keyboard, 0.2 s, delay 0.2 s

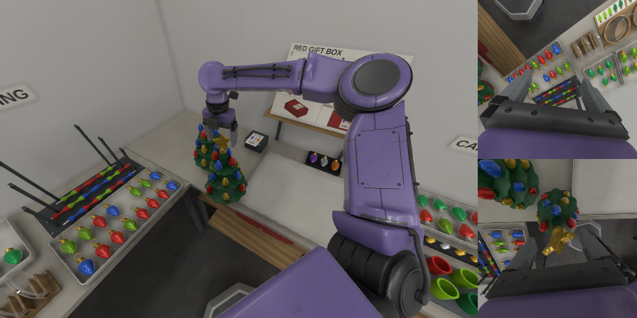R -61 368 453, 1 100 2, 93 0 -36, 84. L -553 286 107, 1 100 0, -96 1 -27, 94. Base. Head -28 46. Camera 710, 0 72 69, 100 0 0

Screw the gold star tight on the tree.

R> q24
